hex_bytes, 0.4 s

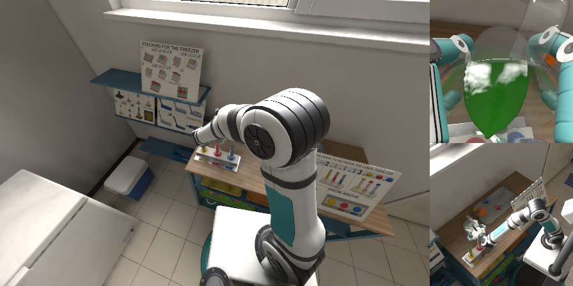R 65 587 567, 48 51 71, 48 53 -70, 107, tips 0 -59 146, 55 -19 146, 36 48 147, -39 52 147, -58 -19 146. Base. Camera 818, 0 79 61, 100 0 0

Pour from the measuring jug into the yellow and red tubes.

8008008008008008006A1800800800800800800800800800800800800800800800800800800
